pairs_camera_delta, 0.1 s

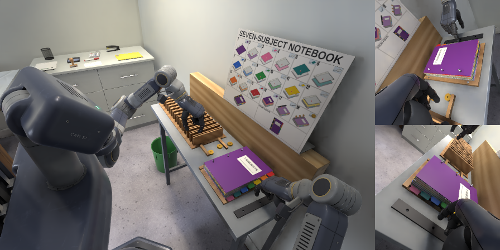R 255 256 601, 1 80 60, -41 -54 73, 50, tips 15 2 124, 15 92 125, 6 43 74, -10 40 66, -21 39 60. L 24 17 764, 1 81 59, -95 -19 26, 22, tips 15 -21 125, 15 -72 125, 6 -44 74, -10 -40 66, -22 -39 60. Base. Camera 594, -1 -80 -60

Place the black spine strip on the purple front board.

R: position x=+2 y=+13 z=+2 rotation rx=+0.1 ry=+0.0 rz=-0.1 grip=+1 thumb thumb_x=+0 thumb_y=+0 thumb_z=+0 index index_x=+0 index_y=+0 index_z=+0 middle middle_x=+0 middle_y=+0 middle_z=-1 little little_x=+0 little_y=+0 little_z=+0 | L: position x=+0 y=+0 z=+0 grip=-1 thumb thumb_x=+0 thumb_y=+0 thumb_z=+0 index index_x=+0 index_y=+0 index_z=+0 middle middle_x=+0 middle_y=+0 middle_z=+0 ring ring_x=+0 ring_y=+0 ring_z=+0 little little_x=+0 little_y=+0 little_z=+0 | base forward=+0 left=+0 turn_left=+0.0
